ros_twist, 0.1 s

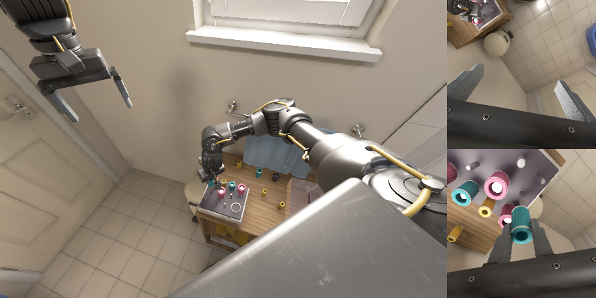R 503 -174 177, 17 1 -99, -6 100 0, 28. L 556 65 625, 0 0 -100, 0 100 0, 110. Base. Camera 118 -36 866, 58 -31 -76, -47 -88 0

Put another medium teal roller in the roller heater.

right_twist: {linear: {x: -0.011, y: 0.014, z: -0.053}, angular: {x: 0.00, y: 0.00, z: 0.00}}
right_gripper: {position: 0.000}
left_twist: {linear: {x: 0.000, y: 0.000, z: 0.000}, angular: {x: 0.00, y: 0.00, z: 0.00}}
left_gripper: {position: 0.110}
cmd_vel: {linear: {x: 0.000, y: 0.000}, angular: {z: 0.00}}
